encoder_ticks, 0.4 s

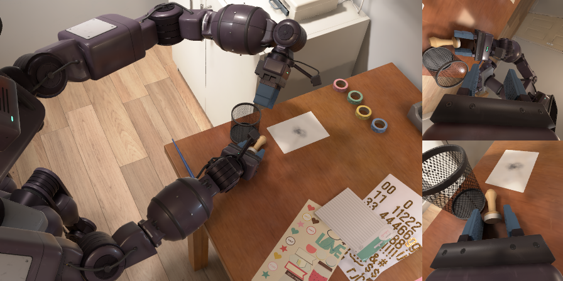R joints 101 -4 -41 50 -122 36 -27, 746 379 23, 22 86 -46, 97 -24 1, 42. L joints 77 82 -17 75 128 -99 10, 754 416 195, -10 -76 -64, -9 -63 77, 50. Torso joints 57. Camera 893 -409 1135, -19 57 -80, 94 33 1
3192,2001,1577,2618,659,2462,1741,42,2924,2978,1853,2896,3505,926,2163,50,57

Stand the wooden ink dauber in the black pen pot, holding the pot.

3193,2000,1577,2617,660,2462,1740,0,2925,2978,1853,2896,3505,926,2163,50,57
